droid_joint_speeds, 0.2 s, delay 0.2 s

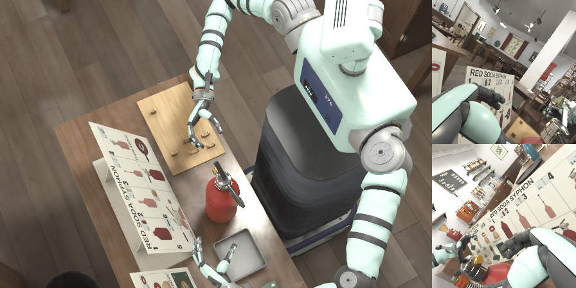R joints 13 59 -35 128 95 -14 64, 366 -85 259, -13 99 0, 96 12 -26, 52, tips 13 7 104, 18 72 105, 3 71 105. L joints 68 63 -89 68 -15 83 122, 486 198 265, -59 -79 -17, -80 60 0, 78, tips 12 6 104, 18 -85 105, 3 -84 106. Torso joints 294. Base. Camera 661 491 1677, -19 -35 -91, -90 44 2

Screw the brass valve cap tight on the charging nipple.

done
